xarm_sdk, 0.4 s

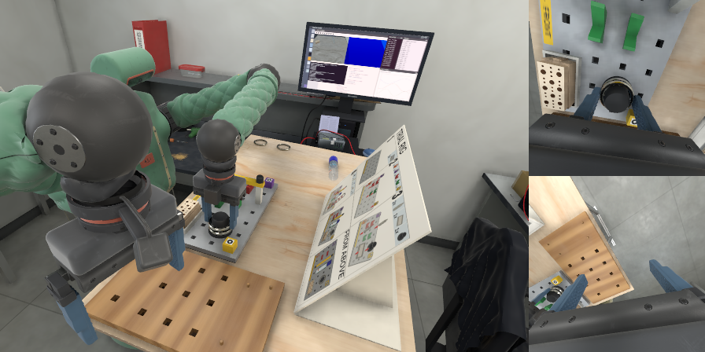R 628 -686 1276, 0 0 -100, -31 -95 0, 110. L 597 -369 1128, 0 0 -100, 100 -6 0, 57. Base. Camera 817 -861 1581, -20 83 -52, 96 27 6
right.set_servo_cartesian([627.8, -685.7, 1276.3, 179.8, 0.1, -18.0])
right.set_gripper_position(850)
left.set_servo_cartesian([597.4, -368.6, 1128.0, 180.0, -0.1, 86.6])
left.set_gripper_position(437)
base.move(0.0, 0.0, 0.0)

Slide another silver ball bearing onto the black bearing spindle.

right.set_servo_cartesian([627.8, -685.9, 1276.2, 179.8, 0.0, -18.0])
left.set_servo_cartesian([597.7, -369.1, 1122.0, 180.0, -0.1, 86.6])
left.set_gripper_position(354)
